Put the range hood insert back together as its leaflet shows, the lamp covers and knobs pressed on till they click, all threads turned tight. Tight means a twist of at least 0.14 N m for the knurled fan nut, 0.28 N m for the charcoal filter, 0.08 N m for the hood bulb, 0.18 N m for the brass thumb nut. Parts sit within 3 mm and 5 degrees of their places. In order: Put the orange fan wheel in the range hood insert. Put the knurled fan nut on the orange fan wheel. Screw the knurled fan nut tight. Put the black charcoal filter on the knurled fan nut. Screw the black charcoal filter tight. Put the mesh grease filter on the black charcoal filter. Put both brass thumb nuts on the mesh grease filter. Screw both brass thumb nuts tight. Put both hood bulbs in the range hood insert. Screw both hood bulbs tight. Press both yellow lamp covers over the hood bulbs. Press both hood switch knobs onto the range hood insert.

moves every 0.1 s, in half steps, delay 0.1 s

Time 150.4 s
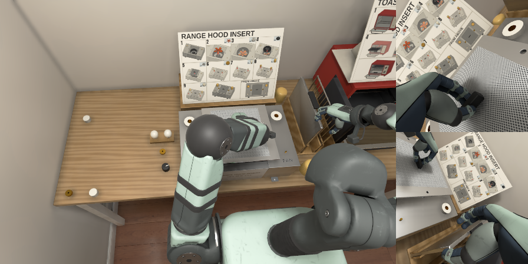C562 R611676349500600500451500587048t512509605i520569606m505570605r492534555e669639281 L543701359499600502506502400007t513472604i520453606m506453605r492464547e507606300

L492524501504500499500
L496520501
L498518498
L498512498
L497506496
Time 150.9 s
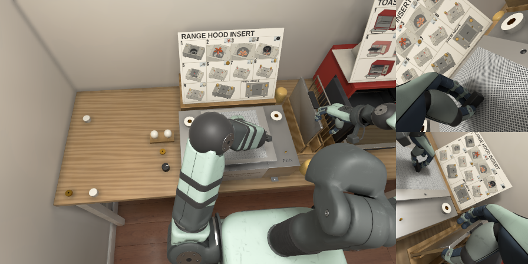C562 R611676349500600500451500587048t512509605i520569606m505570605r492534555e669639281 L542707360499600504506504400007t513473604i520453606m506453605r492464547e508609303

hold
hold
hold
L498508498
L498518498
